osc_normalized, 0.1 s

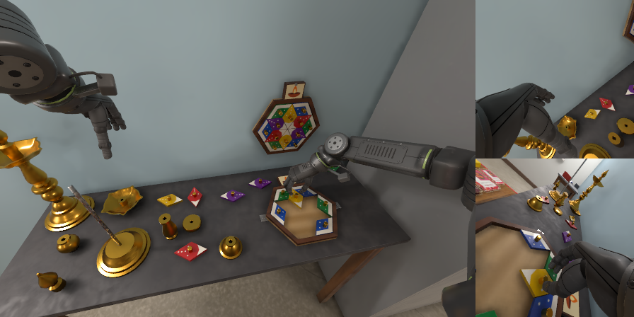R 508 -316 49, 0 0 -100, 21 98 0, 22, tips 13 22 105, 20 57 106, 5 56 105, -9 33 56, -18 33 50. L 503 139 342, 0 0 -100, -100 1 0, 81, tips 13 10 103, 18 -89 104, 3 -90 105, -11 -90 102, -24 -88 86. Base. Camera 142 -26 555, 74 -18 -65, -23 -97 0

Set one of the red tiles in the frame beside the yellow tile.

[0.046, 0.160, 0.021, 0.002, 0.001, -0.033, 0.44, 0.000, 0.000, 0.000, 0.000, 0.000, 0.000, 0.000, 0.000, 0.000, 0.000, 0.000, 0.000, 0.000, 0.000, 0.000, 0.000, 0.000, 0.000, 0.000, 0.000, 0.000, -1.00, 0.000, 0.000, 0.000, 0.000, 0.000, 0.000, 0.000, 0.000, 0.000, 0.000, 0.000, 0.000, 0.000, 0.000, 0.000, 0.000, 0.000, 0.000]
